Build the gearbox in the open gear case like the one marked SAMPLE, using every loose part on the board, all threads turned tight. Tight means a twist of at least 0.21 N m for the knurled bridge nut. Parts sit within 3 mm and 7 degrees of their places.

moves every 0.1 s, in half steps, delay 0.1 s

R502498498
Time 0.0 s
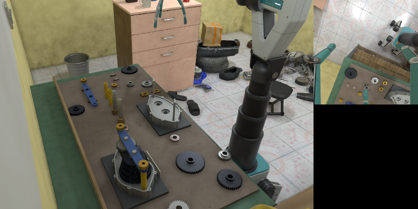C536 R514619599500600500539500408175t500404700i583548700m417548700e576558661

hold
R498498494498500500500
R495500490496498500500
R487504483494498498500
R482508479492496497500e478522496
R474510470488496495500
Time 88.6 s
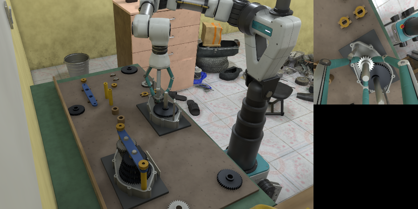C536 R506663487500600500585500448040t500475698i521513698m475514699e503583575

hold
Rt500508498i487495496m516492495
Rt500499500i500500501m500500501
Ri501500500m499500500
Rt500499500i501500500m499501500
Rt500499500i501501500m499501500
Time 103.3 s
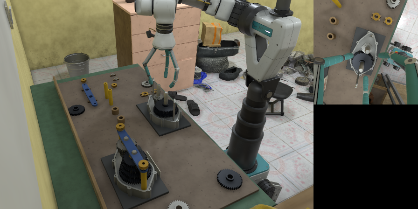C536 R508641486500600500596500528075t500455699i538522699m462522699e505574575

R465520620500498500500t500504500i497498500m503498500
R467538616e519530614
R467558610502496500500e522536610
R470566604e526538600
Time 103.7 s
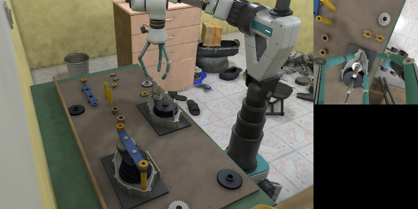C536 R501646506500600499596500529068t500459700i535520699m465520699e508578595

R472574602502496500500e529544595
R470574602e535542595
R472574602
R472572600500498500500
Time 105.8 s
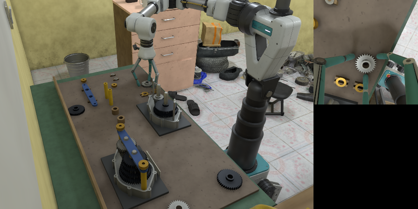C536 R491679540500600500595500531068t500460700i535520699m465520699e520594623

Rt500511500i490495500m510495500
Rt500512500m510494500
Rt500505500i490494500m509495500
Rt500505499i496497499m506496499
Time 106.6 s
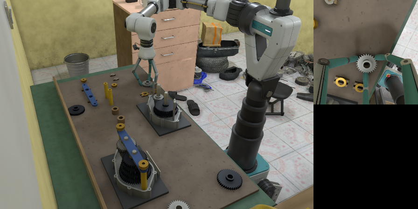C536 R491679540500600500595500531049t500472698i529517699m473514699e520594623

R502480496m531485489
R505460486500498502500i469482489m531486489
R510434471m531487489e491476485
R518416449e481466466
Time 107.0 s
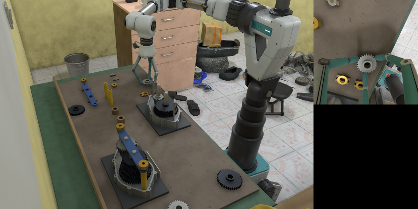C536 R491674539500600500595500532048t500473698i529517699m473514699e519593622

R522406429500496500500e472458450
R527402416i468483489m531487489
R529402410500494500500
R529402408
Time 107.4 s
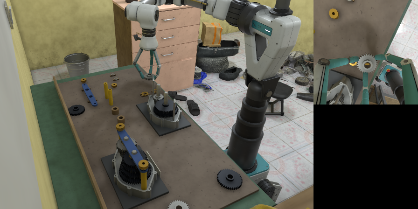C536 R495659526500600500594500534048t500473698i530517699m474515699e514585613

R527402408500494500500t500519495m532488490
R527406408500494500500
R529414406500494500500
R532434400500496500500
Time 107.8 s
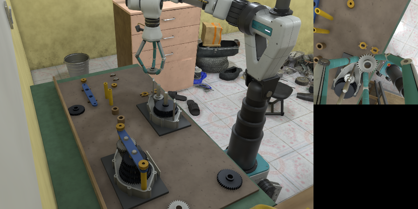C536 R499643511500600500593500537048t500473698i530517699m474515699e509578598

R532458392500496500500i467484489e479472404
R532484392500496500500e482482400
R530504402500496500500i466484489m532488490e487488415
R524516424
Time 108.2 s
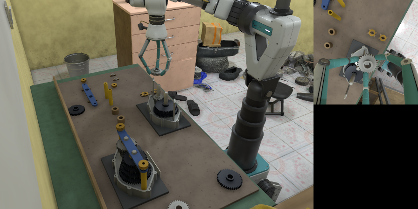C536 R504639493500600500592500539048t500473698i530517699m474515699e506573581

R518522451
R510518475t500518495m533489489
R507512490
hold
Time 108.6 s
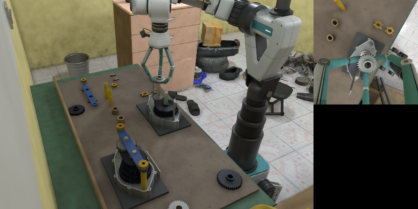C536 R506643486500600500592500540048t500474698i530517699m474516699e505574575

hold
Ri465485488m533489489
hold
R502498498
R498506494t500516496
R497514492
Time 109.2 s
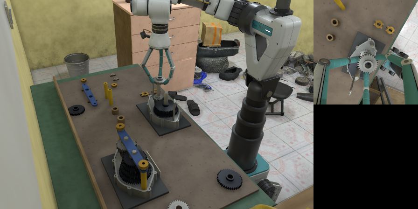C536 R506643486500600500592500539048t500474698i530518699m474517699e505574575

R497522492
R500526494
R502538498
R504548498
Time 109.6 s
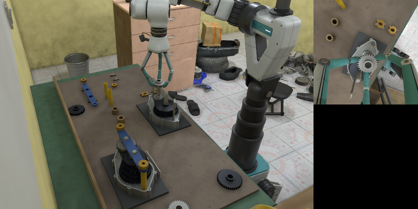C536 R505647485500600500592500539048t500474698i530518699m474517699e504577574

R502554500t501515496i464485488m533489489
R502550498
R504540498
R504526498
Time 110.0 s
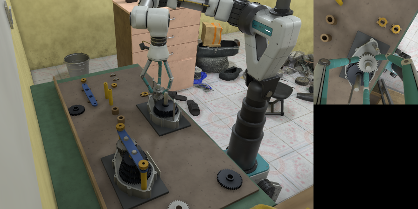C536 R505656485500600500592500539048t500474698i530518699m474517699e503581574

Rt501514497i464486488
hold
hold
R502500500t501510498i472489492m525491493
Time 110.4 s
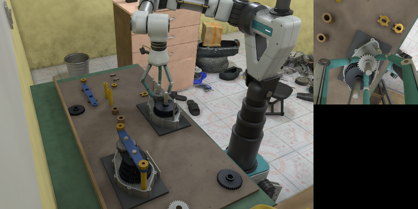C536 R505659485500600500592500539048t500474698i530518699m474517699e503582574

Rt500503499i490496498m509497498
Rt500499500i501500500m500501500
Ri501500500m499501500
Rt500499500i501501500m499501500
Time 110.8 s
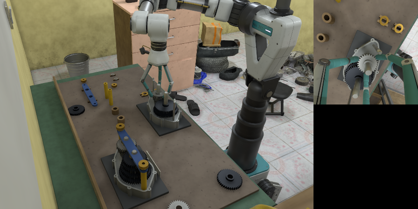C536 R505659485500600500592500540052t500472698i532519699m472517699e503582574

Rt500498500i501501500m499501500
Rt500492500i503502500m496502500
Rt500491500i504502500m495502500
Rt500493501i502501500
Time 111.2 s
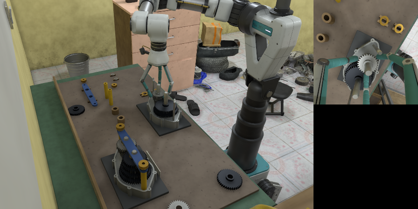C536 R505659485500600500592500539060t500466698i535520699m470519699e503582574

Ri499500500
R502496498t500499501i497498500m499500501
R502484498
R502470498
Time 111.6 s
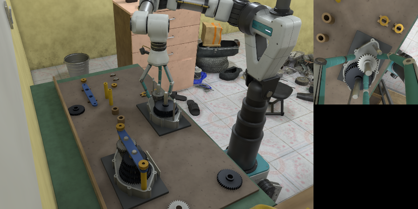C536 R505659485500600500592500539065t500462699i534520699m466520700e503582574

R504448498
R504432498
R504426498
R502430498
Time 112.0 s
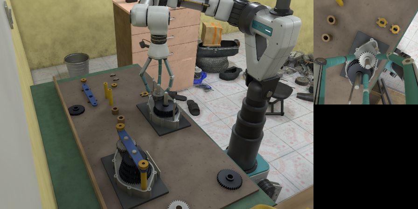C536 R505649485500600500592500540065t500462699i534519699m466520700e504578574

R504446500
R502460500
R504476498
hold
